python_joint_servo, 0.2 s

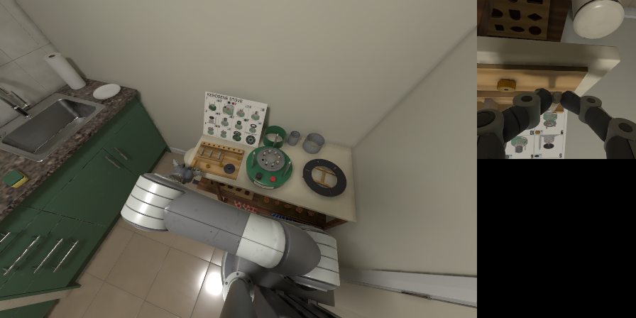R joints -90 63 -20 93 -72 34 41, 401 558 860, 71 5 -71, -2 100 5, 8, tips 0 -17 176, 30 108 170, 0 14 178, -30 114 166. Torso joints 854. Base. Camera 8 173 1710, 53 12 -84, 23 -97 0
arm.servo_j([-1.576, 1.105, -0.350, 1.631, -1.253, 0.599, 0.716])
arm.gripper.move(0.008)
arm.move_thumb(0.000, -0.017, 0.176)
arm.move_index(0.030, 0.108, 0.170)
arm.move_middle(0.000, 0.014, 0.178)
arm.move_ring(-0.030, 0.114, 0.166)
torso.move(0.854)
base.move(0.000, 0.000, 0.000)

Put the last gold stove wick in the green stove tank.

arm.servo_j([-1.575, 1.099, -0.349, 1.634, -1.251, 0.603, 0.709])
arm.gripper.move(0.000)
arm.move_thumb(0.000, -0.013, 0.174)
arm.move_index(0.030, 0.109, 0.169)
arm.move_middle(0.000, 0.009, 0.176)
arm.move_ring(-0.030, 0.115, 0.166)
